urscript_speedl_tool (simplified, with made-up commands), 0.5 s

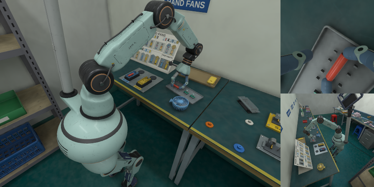R 234 543 765, -35 91 -24, 74 42 53, 54, tips 0 -32 146, 32 17 146, -32 17 146. Base. Camera 572, 0 63 78, 100 0 0

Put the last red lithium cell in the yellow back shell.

speedl(in_tool([0.041, -0.065, -0.042, 0.00, -0.17, -0.36]), a=5)
rq_move(182)
set_thumb([0.000, 0.000, 0.000])
set_index([-0.005, -0.002, -0.002])
set_middle([0.003, -0.001, 0.000])
set_base([0.000, 0.000, 0.000])
